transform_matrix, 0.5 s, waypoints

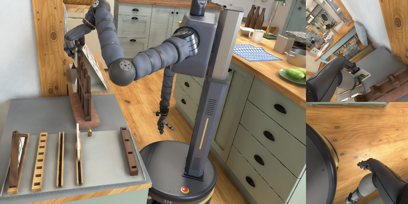R 121 -310 288, -65 17 -74, 69 -29 -67, 96, tips 15 -12 123, 21 106 124, 4 106 125, -13 107 122, -28 104 102. L 507 341 1014, 0 1 -100, -84 -55 0, 3, tips 15 -37 124, 24 -56 125, 6 -55 126, -10 -43 56, -22 -41 51. Base. Camera -10 1325 1413, 14 -87 -48, -97 -22 12
right matrix: 0.326 0.688 -0.649 0.121 0.942 -0.291 0.165 -0.310 -0.075 -0.665 -0.743 0.288; gripper: 0.096; thumb: 0.015 -0.012 0.123; index: 0.021 0.106 0.124; middle: 0.004 0.106 0.125; ring: -0.013 0.107 0.122; little: -0.028 0.104 0.102
left matrix: 0.549 -0.836 -0.004 0.507 -0.836 -0.549 0.007 0.341 -0.009 0.000 -1.000 1.014; gripper: 0.003; thumb: 0.015 -0.037 0.124; index: 0.024 -0.056 0.125; middle: 0.006 -0.055 0.126; ring: -0.010 -0.043 0.056; little: -0.022 -0.041 0.051
base: 0.000 0.000 0.000

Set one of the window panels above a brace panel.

right matrix: 0.321 0.695 -0.643 0.122 0.944 -0.286 0.162 -0.310 -0.072 -0.660 -0.748 0.288
left matrix: 0.562 -0.827 -0.002 0.546 -0.827 -0.562 0.002 0.232 -0.003 0.000 -1.000 1.027; gripper: 0.000; thumb: 0.016 -0.049 0.121; index: 0.023 -0.050 0.124; middle: 0.005 -0.048 0.123; ring: -0.010 -0.044 0.056; little: -0.021 -0.041 0.052
